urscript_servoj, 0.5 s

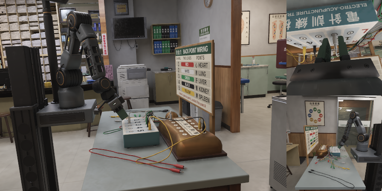R joints 47 22 142 97 24 -146, 344 -192 113, 51 6 -86, -10 99 1, 22. Torso joints 546. Base. Camera 323 -1284 390, 11 98 -16, 99 -12 -6
servoj([0.8224, 0.3760, 2.4817, 1.6874, 0.4251, -2.5512])
rq_move(197)
set_torso([0.546])
set_base([0.000, 0.000, 0.0000])

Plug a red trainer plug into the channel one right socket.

servoj([0.8250, 0.0971, 2.5258, 1.3398, 0.5290, -1.8715])
rq_move(159)
set_base([0.000, 0.000, -0.0003])
